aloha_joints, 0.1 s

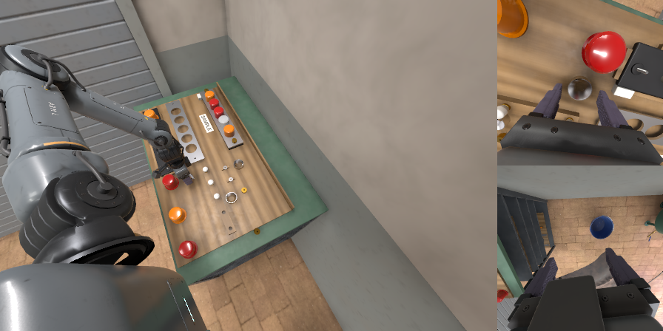R joints -36 132 16 130 -49 9 153, 363 -337 267, 0 0 -100, 0 -100 0, 94. L joints 34 100 -91 115 -34 -13 95, 173 525 59, 0 0 -100, 5 100 0, 66. Torso joints 596. Base. Head 55 61. Camera 197 54 831, 27 40 -87, 82 -57 0
[0.585, 1.741, -1.588, 2.007, -0.587, -0.228, 1.665, 0.70, -0.621, 2.297, 0.287, 2.272, -0.860, 0.163, 2.668, 1.00, 0.596, 0.000, 0.000, 0.000, 0.968, 1.065]

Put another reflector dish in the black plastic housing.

[0.582, 1.734, -1.591, 1.997, -0.581, -0.228, 1.664, 0.70, -0.621, 2.297, 0.287, 2.272, -0.860, 0.163, 2.668, 1.00, 0.596, 0.000, 0.000, 0.000, 0.968, 1.065]
